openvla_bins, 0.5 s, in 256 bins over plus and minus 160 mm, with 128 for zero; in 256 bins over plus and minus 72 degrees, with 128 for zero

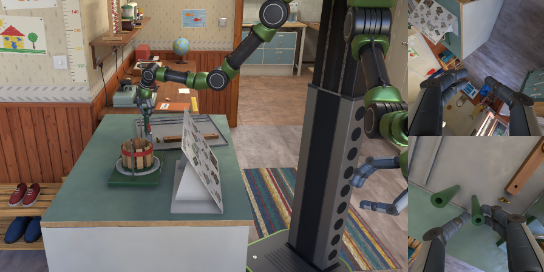R -302 -118 1932, 4 94 35, 76 20 -61, 19, tips 0 -19 146, 12 16 147, -12 18 147. L 322 114 749, -68 43 59, 12 86 -50, 30, tips 0 24 145, 12 -23 147, -12 -23 147. Base. Camera 790, 2 -92 -39

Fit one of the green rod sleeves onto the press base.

128 129 129 128 128 128 0 128 141 122 128 118 124 128 118 124 128 128 128 128 128 128 60 128 128 128 128 128 128 128 128 128 128 128 128
